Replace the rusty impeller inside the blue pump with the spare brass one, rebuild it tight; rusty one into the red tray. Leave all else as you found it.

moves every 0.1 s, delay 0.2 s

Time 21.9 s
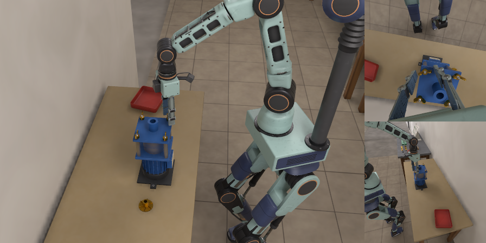C541 R482732525500600500534500406053e560620531

hold
hold
hold
hold
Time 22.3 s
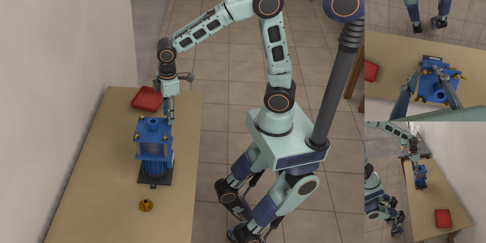C541 R482732525500600500533500406042e560620531

hold
hold
hold
R500500500500482500500
R500500500500464500500
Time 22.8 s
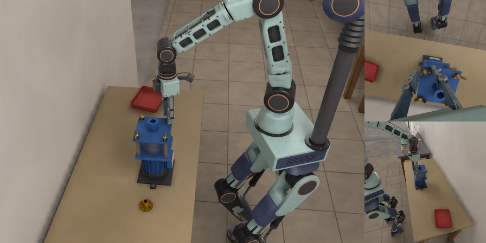C541 R482731525500600500533500406040e560620531

R500500500500454500500
R500500500500449500500
R500500500500446500500
R500500500500445500500
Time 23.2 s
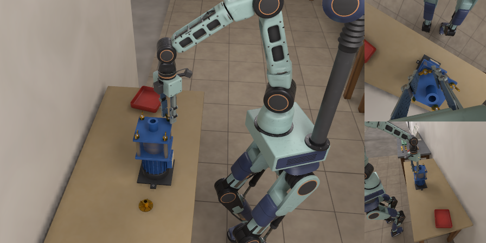C541 R482731525500600500571500429040e560620531

R500500500500445500500e499501507
R500500500500447500500
R500500500500446500500
R500500500500446499500
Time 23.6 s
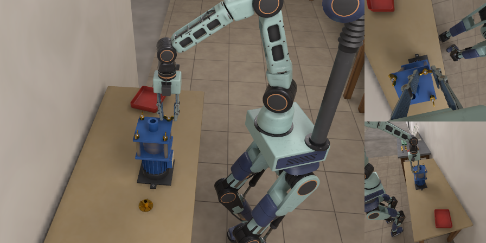C541 R482731525500600500599500514040e560620534

R501500500500445499500
R501501500500446500500
R501501500500445499500
R501501500500445499500e498501509
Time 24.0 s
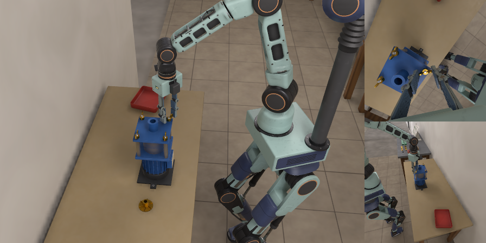C541 R482731525500600500558500582040e560620535

R501501500500445499500
R501501500500445499500
R501501500500446499500
R501501500500446499500
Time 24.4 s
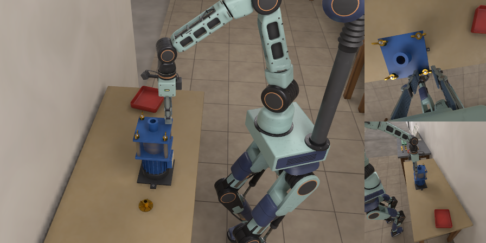C541 R482731525500600500489500599040e560621537

R501501500500445499500e499502511
R501501500500446499500
R501501501500445499500
R501501501500445499500
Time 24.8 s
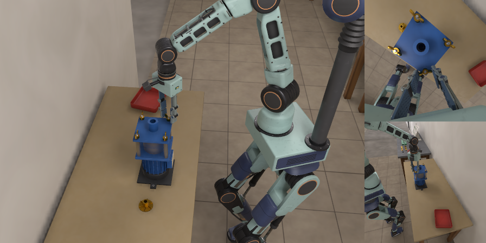C541 R482731525500600500420500560040e559621541

R501501501499446499500e497505517
R501501501500446499500
R501502500500445499500
R500502500500446498500e493509523
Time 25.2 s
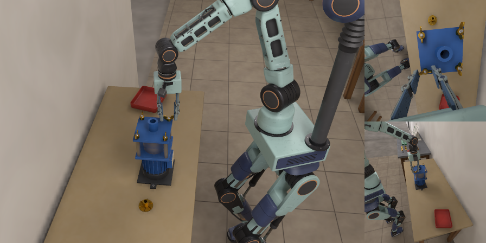C541 R482731525499600500404499472040e559623547

R500502500500446498500
R500502500500445498500
R500502500500445499500
R500502500500447499500e491516530
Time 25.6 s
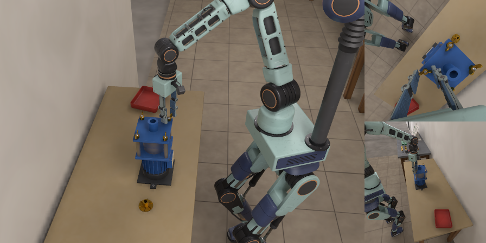C541 R482731525500600500456500410040e557627557

R500502500500454499500
R500502500499464499513e489522531
R500502500499478499500
Re495509511
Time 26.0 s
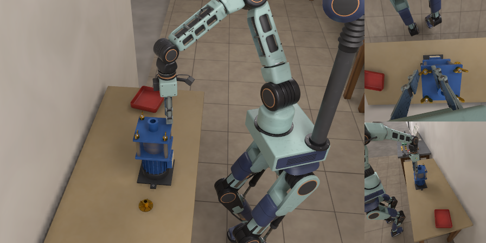C541 R482731525500600500520500402040e554632566

R500501498500499500500
R500500499500503500500
R500500500500516500500
R500500500500531500500
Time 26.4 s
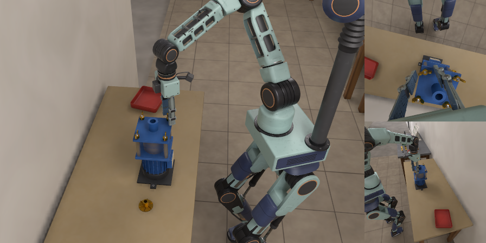C541 R482731525500600500539500408053e552636572

R500500500501542501500
R500499500501548501500
R501499500500550500500
R500500501500550500500
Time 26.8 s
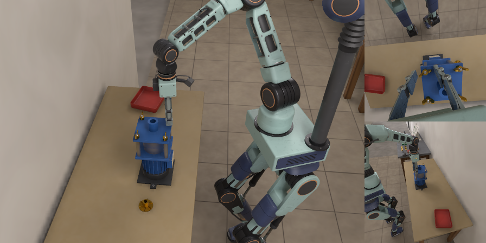C541 R482731525500600500498500400053e554632566

R499500500500551501500
R500499499501550501500
R500499500501551500500
R500500500500550500500e502495485
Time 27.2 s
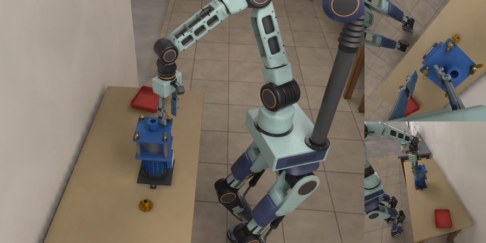C541 R482731525500600500430500428053e557626555

R500500501500550501500
R500500501500551501500
R500500499500551500500
R500500500500550500500
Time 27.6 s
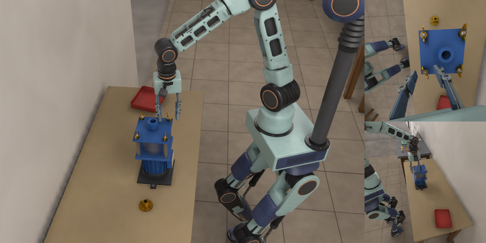C541 R482731525500600500400500497053e559623547

R500499500501549500500
R501499500501549500500
R500500500500542500500
R500500500500532500500
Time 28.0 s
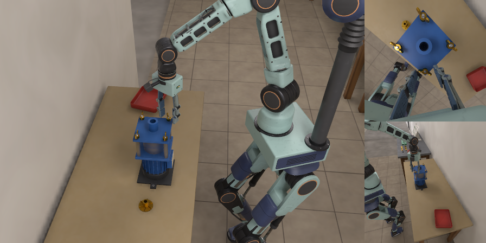C541 R482731525500600500426500567053e559621541

R500500500500519500500
hold
R500500500500501500500
R500500500500500500476
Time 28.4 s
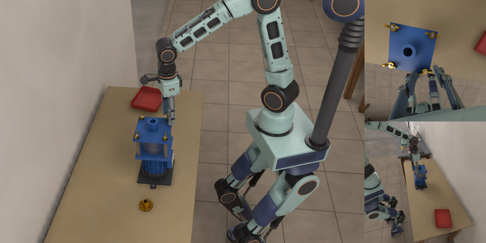C541 R482731525500600500466500594053e559621538

hold
hold
hold
hold
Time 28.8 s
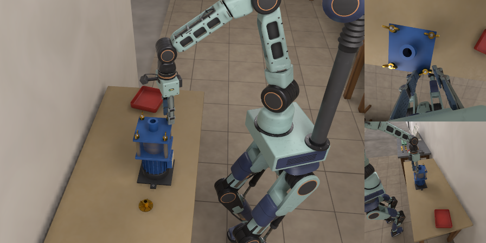C541 R482731525500600500467500594042e559621538

hold
hold
hold
R500500500500484500500e499501506
R500500500500468500500
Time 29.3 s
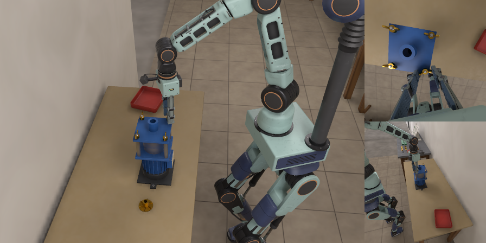C541 R482731525500600500467500594040e560621538

R500501500500458500500
R500501500500453500500
R500501500500450499500
R500501500500450499500e498504514
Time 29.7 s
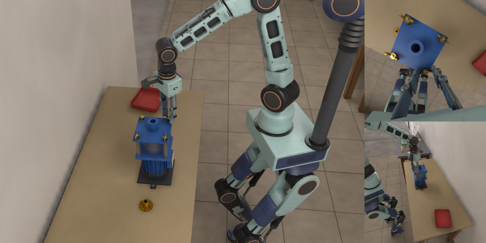C541 R482731525500600500426500567040e559621541

R500501500499449499500
R501501500499450499500
R501501500499450499500
R501501500500449499500e495507521
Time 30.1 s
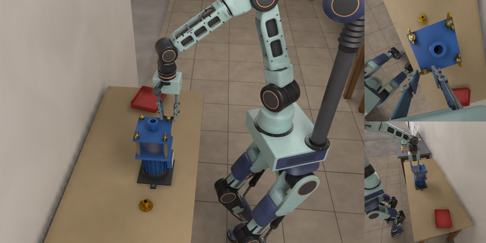C541 R482731525499600500400499498040e559623547

R501501500500450499500
R501500500500449498500
R501500500500450498500
R501499500500450498500
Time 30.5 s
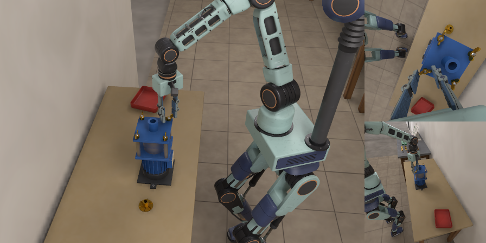C541 R482731525499600500423499437040e558625553

R501498500500450499500
R501498500500450499500
R501497500500458499500
R501498500500468499500e491517522
